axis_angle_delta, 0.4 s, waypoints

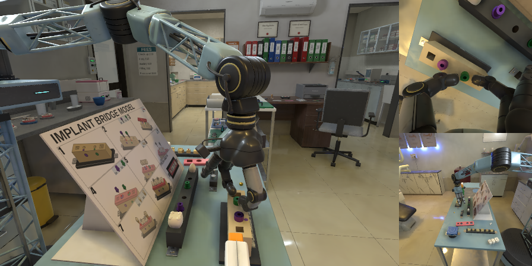R 898 -38 929, 0 0 -100, -58 81 0, 25, tips 0 -25 158, 30 125 157, 0 23 160, -30 125 157. Camera 917 -481 1224, -23 93 -29, 97 23 -1

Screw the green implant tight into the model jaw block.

position: 0.0 0.0 0.0; rotation: 0.00 0.00 -1.00 9.2; gripper: 1.2; thumb: 0.0 0.5 0.0; index: 0.0 -0.1 0.1; middle: 0.0 -0.8 0.0; ring: 0.0 -0.1 0.0
